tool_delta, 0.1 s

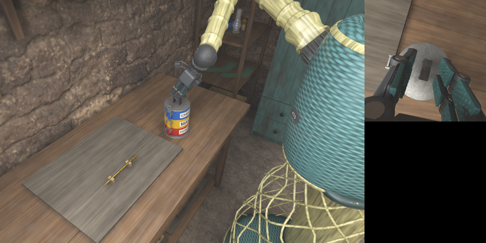R 8 593 933, -41 87 26, 55 1 83, 38. Base. Camera 824, 3 63 77, 100 -4 0

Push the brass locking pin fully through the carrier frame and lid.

R510479490495495511500 B500500500
